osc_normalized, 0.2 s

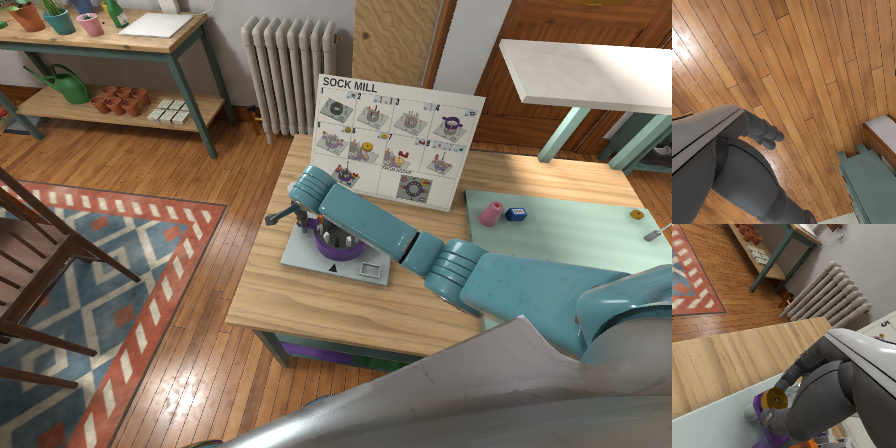R 554 -102 855, -1 1 -100, 100 -6 -1, 12, tips 15 27 124, 16 64 126, 6 45 69. L -258 381 640, -95 20 -25, -27 -9 96, 96, tips 15 12 123, 21 -106 124, 4 -106 125. Base. Head -21 54. Camera 114 -26 1427, 55 -21 -81, -36 -93 0

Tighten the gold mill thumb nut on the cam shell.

[0.000, 0.000, 0.000, 0.000, 0.000, 0.000, 0.63, -0.010, -0.051, 0.008, 0.000, 0.054, 0.009, 0.000, 0.000, 0.000, 0.000, 0.000, 0.000, 0.000, 0.000, 0.000, -1.00, 0.000, 0.000, 0.000, 0.000, 0.000, 0.000, 0.000, 0.000, 0.000, 0.000, 0.000, 0.000, 0.000, 0.000]
